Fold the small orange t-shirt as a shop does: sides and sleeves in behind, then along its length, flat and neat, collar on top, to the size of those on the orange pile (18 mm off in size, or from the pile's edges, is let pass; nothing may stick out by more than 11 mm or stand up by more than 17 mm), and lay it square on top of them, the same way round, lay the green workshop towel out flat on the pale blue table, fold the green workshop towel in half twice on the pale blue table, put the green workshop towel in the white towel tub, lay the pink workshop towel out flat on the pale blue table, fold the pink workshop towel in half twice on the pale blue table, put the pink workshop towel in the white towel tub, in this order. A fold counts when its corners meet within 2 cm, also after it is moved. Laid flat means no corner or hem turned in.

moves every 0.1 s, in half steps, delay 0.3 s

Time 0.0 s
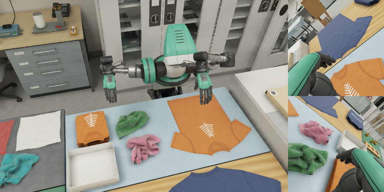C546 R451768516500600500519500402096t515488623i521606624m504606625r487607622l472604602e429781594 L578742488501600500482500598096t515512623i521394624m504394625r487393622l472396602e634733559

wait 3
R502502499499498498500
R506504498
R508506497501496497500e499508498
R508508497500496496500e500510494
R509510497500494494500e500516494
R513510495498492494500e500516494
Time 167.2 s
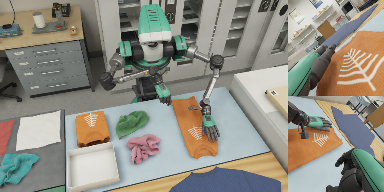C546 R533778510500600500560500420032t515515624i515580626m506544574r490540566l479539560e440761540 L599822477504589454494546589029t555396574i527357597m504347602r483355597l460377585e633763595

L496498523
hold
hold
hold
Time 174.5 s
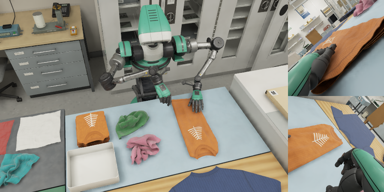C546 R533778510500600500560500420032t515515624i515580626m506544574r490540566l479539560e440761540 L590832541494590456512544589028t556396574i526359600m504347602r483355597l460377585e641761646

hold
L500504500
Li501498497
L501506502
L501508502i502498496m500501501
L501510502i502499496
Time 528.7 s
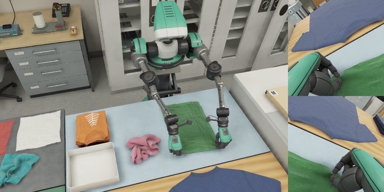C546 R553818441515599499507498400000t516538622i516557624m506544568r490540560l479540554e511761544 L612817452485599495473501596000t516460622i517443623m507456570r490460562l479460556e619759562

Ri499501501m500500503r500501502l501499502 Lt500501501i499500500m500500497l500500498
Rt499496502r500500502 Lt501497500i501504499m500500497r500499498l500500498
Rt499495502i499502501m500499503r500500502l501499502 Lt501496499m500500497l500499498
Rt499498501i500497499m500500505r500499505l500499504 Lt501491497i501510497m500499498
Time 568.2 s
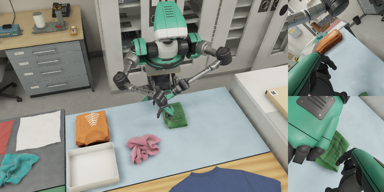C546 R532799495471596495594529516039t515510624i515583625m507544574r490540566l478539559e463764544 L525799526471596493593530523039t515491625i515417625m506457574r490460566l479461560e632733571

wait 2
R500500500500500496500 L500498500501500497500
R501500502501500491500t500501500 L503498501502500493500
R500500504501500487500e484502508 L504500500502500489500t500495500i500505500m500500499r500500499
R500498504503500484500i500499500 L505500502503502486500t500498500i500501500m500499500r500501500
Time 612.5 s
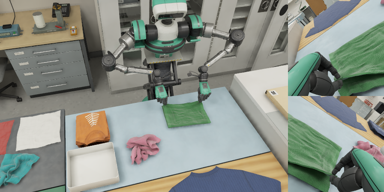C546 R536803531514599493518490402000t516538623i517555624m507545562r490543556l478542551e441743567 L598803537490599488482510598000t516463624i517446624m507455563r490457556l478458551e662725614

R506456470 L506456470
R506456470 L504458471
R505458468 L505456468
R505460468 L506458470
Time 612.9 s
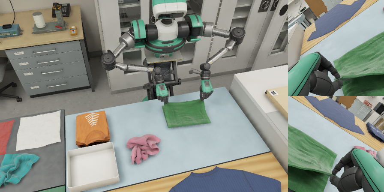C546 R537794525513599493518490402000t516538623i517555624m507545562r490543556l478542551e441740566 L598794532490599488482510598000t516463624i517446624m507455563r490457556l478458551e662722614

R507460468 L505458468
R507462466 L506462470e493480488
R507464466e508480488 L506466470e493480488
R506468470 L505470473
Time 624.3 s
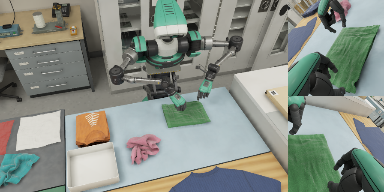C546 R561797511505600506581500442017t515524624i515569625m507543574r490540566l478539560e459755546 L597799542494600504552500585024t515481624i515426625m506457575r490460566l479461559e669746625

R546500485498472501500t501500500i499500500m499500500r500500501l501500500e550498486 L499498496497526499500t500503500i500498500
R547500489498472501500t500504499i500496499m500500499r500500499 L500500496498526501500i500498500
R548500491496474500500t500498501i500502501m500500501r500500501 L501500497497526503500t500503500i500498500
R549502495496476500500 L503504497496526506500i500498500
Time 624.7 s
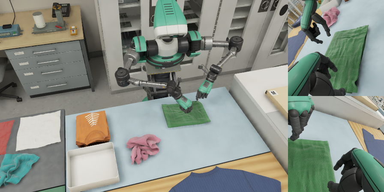C546 R570797507502600506591500459014t515526624i515567625m506543574r490540566l478539559e469756542 L597799542496600503567500574028t515483624i515423625m506457575r490460566l479461559e668745623

R552504498497476499500t500498501 L503504497492524507500t500502500i500498500
R557508498497476499500 L503508497492524507500t500502500
R559510499497476499500 L503508497492524507500t500502500i499498500
R559512499496476500500 L503512497492526507500t500502500
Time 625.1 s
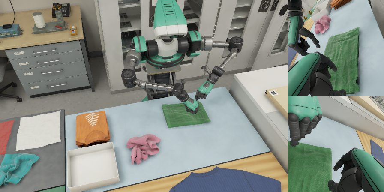C546 R580797505501600504597500476016t515525625i515569626m506543575r490540566l479539560e481757541 L597800541494600502579504561032t515486624i515421625m506457575r490460566l479461559e668746622

R558514500496476500500 L504514499493526509500t500502500i500498500
R554516501496476500500 L506516498493526509500t500502500i500498500
R548518504498478501500 L504516499492524507500t500502500i500498500
R542520504498478501500e562498511 L503516497492524507500t500502500i500497500
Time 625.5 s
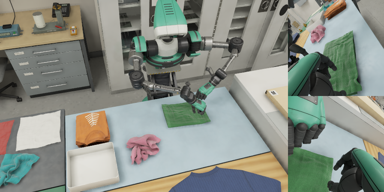C546 R592799505501600503600500493016t515525625i515569626m506543575r490540567l479539560e495759541 L598802540489599498588511546035t515488624i515419625m506457575r490460566l479461559e668748622

R538522505497478499500t500499500e556492513 L502518499494524507500t500502500e496502484
R531526503497484503500e550490514 L502522499495518510500e496502489
R525530506496490506500e548490514 L500524500495510510500
R519540506497494510500e542500516 L500530500496504512500t500501500
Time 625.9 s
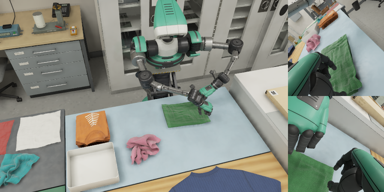C546 R601803506500600501600500509016t515525625i515569626m506543575r490540567l479539560e508759543 L598805540482598495594518530039t515490624i515416625m506457575r490460566l479461559e668749619

R517540505498496507500i499501500e539506518 L498526501497502510500
R510538505500498506500 L498526501498500507500
R505526502500500504500 L498516501498500505500
R503514501499500503500 L498510501
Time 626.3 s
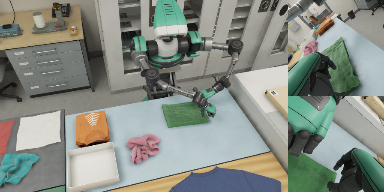C546 R606810506495600499599505516017t515524625i515569626m506543575r490540567l479539560e517758547 L598810539475597494594526523041t515492624i515415625m506457575r490460566l479461559e668751618

R500504500
hold
hold
hold
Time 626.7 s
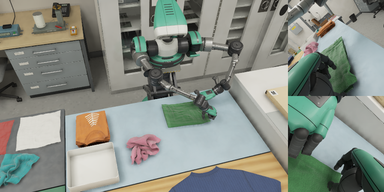C546 R607815507493600499598507517018t515524625i515570626m506543575r490540567l479539560e520759548 L597813539472596493593529522041t515492624i515415625m506457575r490460566l479461559e668752618

R500500500
L498498501501500502500
R501502502 L496500500
L496500500
R500504500 L494500500
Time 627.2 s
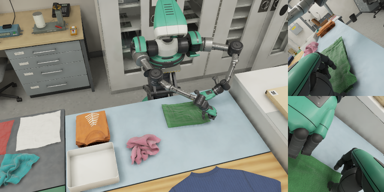C546 R607815507493600499598507517018t515524625i515570626m506543575r490540567l479539560e520759548 L597813539471596493593530522041t515492624i515415625m506457575r490460566l479461559e668752618

L494500500
R500502500 L493500498
R500502500 L493500498
L493500498
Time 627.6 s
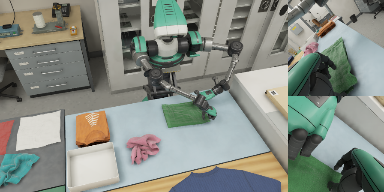C546 R607816507493600499598507517018t515524625i515570626m506543575r490540567l479539560e520760548 L596813539471595493593530522041t515492624i515415625m506457575r490460566l479461559e667752618

R500502500 L492500501
R501502502 L492498501
L494498500
R498502501 L494498500
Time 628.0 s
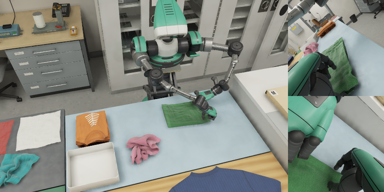C546 R607816507493600499598507517018t515524625i515570626m506543575r490540567l479539560e520760549 L595813539471595493593530522041t515492624i515415625m506457575r490460566l479461559e667752617

L494500500
L494500500
R500500500
hold
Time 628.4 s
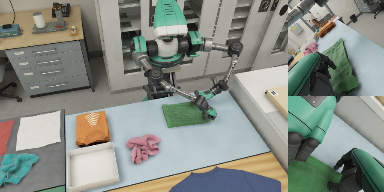C546 R607816507493600499598507517018t515524625i515570626m506543575r490540567l479539560e520760548 L594813539471595493593530522041t515492624i515415625m506457575r490460566l479461559e667752616

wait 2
L497500499
R501502502 L497502499
Rt500499499
R500502500 L498502501
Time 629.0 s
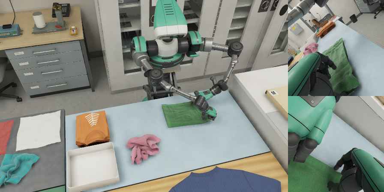C546 R607816507493600499598507517018t515524625i515570626m506543575r490540567l479539560e520760549 L593813539471595493593530522041t515492624i515415625m506457575r490460566l479461559e667752616

L498502501
R500502500 L498504501
hold
Rt500500501 Lt501500500
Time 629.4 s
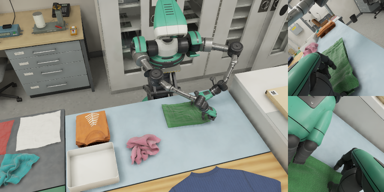C546 R607817507493600499598507517018t515523624i515570626m506543575r490540567l479539560e520760549 L593814539471595493593530522041t515492624i515415625m506457575r490460566l479461559e667752615

Rt500501501
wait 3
L498502501500500500500
hold
L500502504
L500502506t501500500
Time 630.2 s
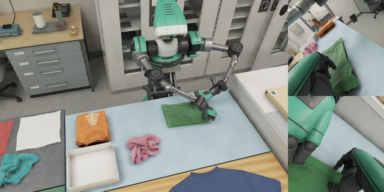C546 R607817507493600499598507517018t515524625i515570626m506543575r490540567l479539560e520760549 L593814539471596493593530522041t515492624i515415625m506457575r490460566l479461559e667752615

L500502506
L498502507
L498502507
L500502506
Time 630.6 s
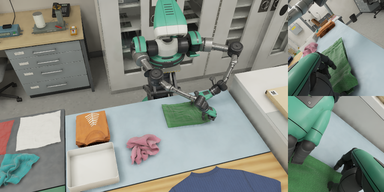C546 R607817507493600499598507517018t515524625i515570626m506543575r490540567l479539560e520760549 L593814539471596493593529522040t515491624i515415625m506457575r490460566l479461559e667752616

L500502506t502502500
L501502508
Rt501500500 L499502509500498500500
L499504509
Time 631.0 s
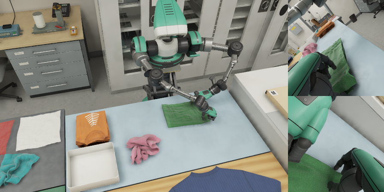C546 R607817507493600499598507517018t515524625i515570626m506543575r490540567l479539560e520760549 L592814540471596493593529522040t515491624i515415625m506457575r490460566l479461559e667752617

hold
L500504504t502503500
L500504504t502503500
L500504504
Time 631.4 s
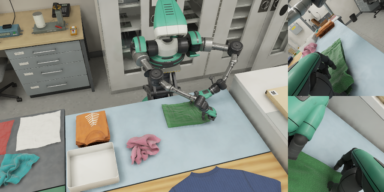C546 R607817507493600499598507517018t515524625i515570626m506543575r490540567l479539560e520760549 L592814542472596493593529523040t515491624i515415625m506457575r490460566l479461559e668752618

Rt500500499
hold
hold
hold
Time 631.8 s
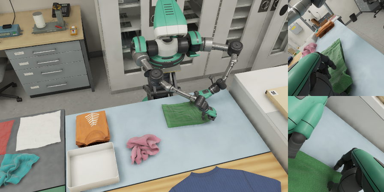C546 R607817507493600499598507517018t515524624i515570626m506543575r490540567l479539560e520760549 L592814542472596493593529523040t515491624i515415625m506457575r490460566l479461559e668752619

Lt502504500
Rt500501501 L501504502t503504500
L501504504
L503504503
L504504505
Rt501500500 L506504504501500502500
L506504504
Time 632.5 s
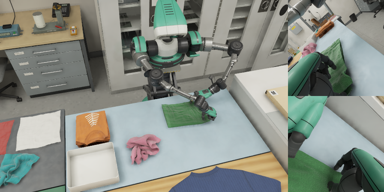C546 R607817507493600499598507517018t515524625i515570626m506543575r490540567l479539560e520760549 L592814543472596493593529523041t515492624i515415625m506457575r490460566l479461559e668752619

L508504504
L508504504t502505500
L506504504501500502500
hold
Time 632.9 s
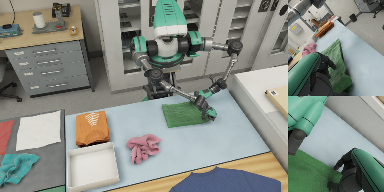C546 R607817507493600499598507517018t515524624i515570626m506543575r490540567l479539560e520760549 L593814543472596493593529523040t516492624i515415625m506457575r490460566l479461559e668752620

L503504501
hold
hold
hold
R500498500 L503500501
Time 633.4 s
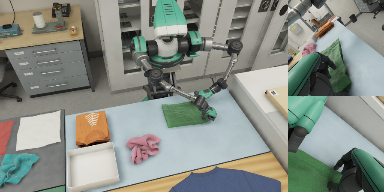C546 R607817507493600499598507517018t515524624i515570626m506543575r490540567l479539560e520760549 L594814544471596493593530523041t517492624i515415625m506457575r490460566l479461559e668752621

R500494500 L507496502
R500488500 L516494503
R500484500t500499500i500501500 L520492501t500502500
R500480500 L518490502499502498500t498498500
R498476501t499498500 L513488500500502496500t497497500
R498474501t500497500i500502500 L508482497502500493500t498497500
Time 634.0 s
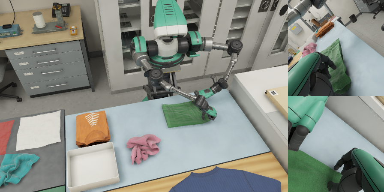C546 R607816507493600499598507517018t516524624i515570626m506543575r490540567l479539560e520760548 L596814544471595493593530523045t518496624i515415625m506457575r490460566l479461559e668752623

R500472500t500499500 L502478495504498492500
R500474500t500497500i500504500 L500474494503500490500
R500476500t500499500i500501500 L500474494503500490500
R498480501t500497500i500503500 L499478496502500493500
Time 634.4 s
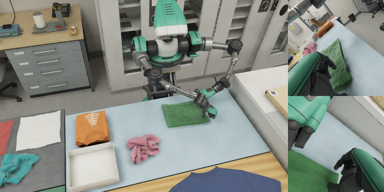C546 R607811507493600499598507517021t515521624i515572626m506543575r490540567l479539560e519757548 L599811544474596494594527523042t515493624i515415625m506457575r490460566l479461559e668751623

R500484500 L499484496500500496500
L499490498
hold
hold
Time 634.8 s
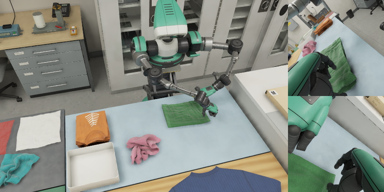C546 R607806507493600499598507517025t515519624i515575626m506543575r490540567l479539560e519756547 L599807543480598495595521523042t515493624i515415625m506457575r490460566l479461559e668750622

hold
R489498500t500499500 L491500499501500497500t500499500
R479498501499500498500 L482498496500502496500t500497500i500501500
R464498501t500498500i500501500 L469498492502502493500t500496500i500505500m500500499e493488469
R453498500500500496500 L460496489503502490500t500498500i500503500e492484462
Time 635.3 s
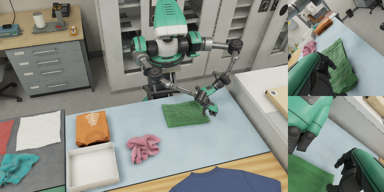C546 R607806507493600499598507517026t515518624i515576626m506543575r490540567l479539560e518756547 L599806542480598495595520523042t515493624i515415625m506457575r490460566l479461559e668750621

R446496499502500493500t500498500i500502500e425502476 L453496488502502489500t500497500i500503500e489482453
R442500500502500493500 L446500488502502489500t500492500i501507500m500500498r500500498l500500499
R442494498500500494500t500498500i500502500 L446496486502502489500t500501500i500501500m500500501r500500501l500500501
R440498499502500495500 L445500488503502486500t500496500i500505500m501500500r500500499l501500500
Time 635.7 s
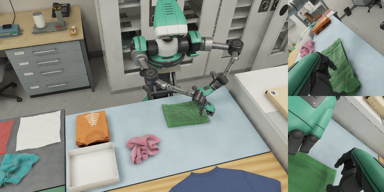C546 R600805507495600499598505517029t515517624i515577626m506543575r490540567l479539560e505757543 L593805541485599497596515522037t515490624i515418625m506457574r490460566l479461559e667747614

R439500497 L442500487502502489500t500500501i500498500m500500501r500500501l500500501
R438506493t500501500i500499500 L440504488501502491500t500498500i500499500e470480441
R440514492500500500500 L440512488500500494500i500499500
R443518491 L443520489500500494500i500501500
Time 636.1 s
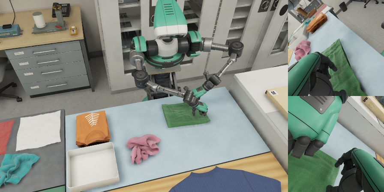C546 R588805506499600499599501517031t515515624i515579626m506543575r490540567l479539560e491758541 L582805538494600499598506521030t515486624i515423625m506457574r490460565l479461559e662744602

R457524494 L455524493500500496500
R471526496 L471526496501500497500
R487528499 L487528499
R494524500e496506501 L494526500
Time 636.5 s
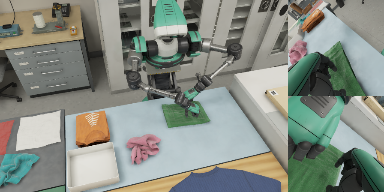C546 R577808505500600499599500517030t515516624i515578626m506543575r490540567l479539560e481761541 L571808536499600500598501520030t515484624i515422625m506457574r490460566l478461560e656742592

R498516501
R500504500 L500504500
hold
hold
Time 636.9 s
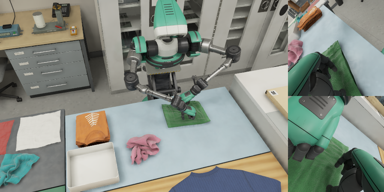C546 R574814505499600500599501517030t515516624i515578626m506543575r490540567l479539560e480762541 L568814536500600500598500520030t515485624i515422625m506457574r490460566l478461560e655744590

hold
R500502500501500497500 L500502500
R503504501500500496500 L500504500499500503500
R503506501500500496500 L500504500
R503504501 L500502500499500503500
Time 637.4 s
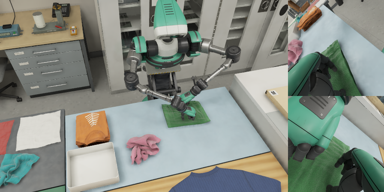C546 R574814505500600500599500517030t515516624i515578626m506543575r490540567l479539560e480763541 L568814536500600500598500520030t515485624i515422625m506457574r490460566l478461560e655744590

R503502501501500497500 L500502500499500503500
hold
hold
hold
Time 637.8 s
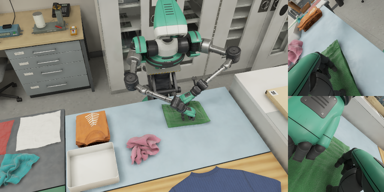C546 R575815505502600500599498517030t515516624i515578626m506543575r490540567l479539560e479764542 L568815536498600500598502520030t515485624i515422625m506457574r490460566l478461560e655745590

R500500500
R500504500 L501502502
R500506500 L500506500
R500506500 L500508500
R500506500 L500506500
R500506500 L501506502
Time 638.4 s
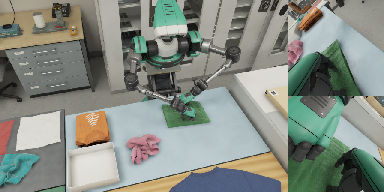C546 R575815505503600501599497517030t515516624i515578626m506543575r490540567l479539560e480765542 L568815536498600499598502520030t515485624i515422625m506457574r490460566l478461560e655745590

R500506500 Lt500499500
Ri500500499
R500504500
L500506500
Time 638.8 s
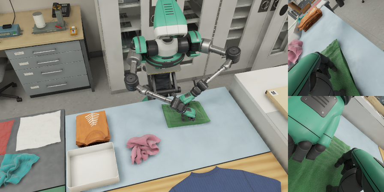C546 R575816505503600501599497517030t515516624i515578626m506543575r490540567l479539560e480765542 L568816536498600499598502520030t515485624i515422625m506457574r490460566l478461560e655745590

R498504501t500503500i500497500m500500499r500500499 Lt500498500i500502500
R498506501t501508499i501492499m500500498r500500498l500500499 Lt501492499i501508499m500500499r500500498l501500499
Rt501514498i501487498m500500497r500500497l500500497 Lt501487498i501513498m501500497r500500497l501500497
Rt501515498i501487498m500500497r500500497 Lt501485498i501514498r500500497
Rt501513498i501489499m500500497r500500497l501500497 Lt501488498i501511498m500500497r500500497l501500497
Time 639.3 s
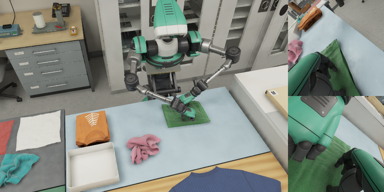C546 R575817505503600500599497517027t515518624i515575625m506543574r490540566l479539559e480765542 L568816536498600499598502520027t515483624i515425625m506457574r490460566l479461560e655745590

Rt500507499i500494500m500500497r500500497 L500506500t500494499i500505499m500500497r500500497
R500504500t500502500i500498500m500500497r500500497l501501498 Lt500498501i500501501m500500497r500500497l501500498
Rt500500501i499500501m500500497r500500497l500500498 Lt500501501i500499501m500500497r500500497l500500498
R499506498t500499501i499501501m500500497r500501498l500501498 Li499498501m500500497r500499498
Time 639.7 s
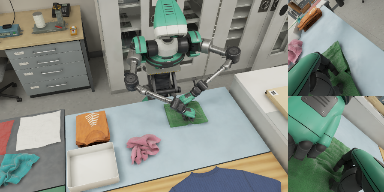C546 R575817505503600500599497517007t516532622i516563624m506543570r490540562l479539556e480765542 L568817536498600499598502520007t516469622i516438623m506457570r490460562l479461556e655746590

Rt500498501m500501499 Lt500501501m500499499l500499499
Ri500501500r500501500l500501501 Lt500502501r500499501l500499500
Rt500495501i500504500m500500502r500500503l500500502 L502506499t500505501i500496501m500499503r500500503l500500502
Rt499492501i499507501m500498504r500500504l500499505 Lt500508501i500493501m500500505r500500504l501502503
Rt499491501i499507501m500498505l500500503 Lt500508501i500492501m500500503l501502503
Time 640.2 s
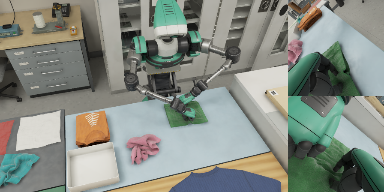C546 R575817505503600500599497517008t516531623i516564625m506544566r490541559l479540553e480765542 L568816536498600499598503520008t515469623i516437624m507456566r491459559l479460554e655746590

Rt499491501i499505501r500500502l500500503 Lt500508501i499493501m500500502l500501502
Rt500492501i500504500m500500502r500500502 Lt500508502i499494501m500500502r499500502l500500502
Rt500493501m500501502 Lt500508502m500500504
Rt500494501r500500502l500499501 Lt500508501m500500502r500500502
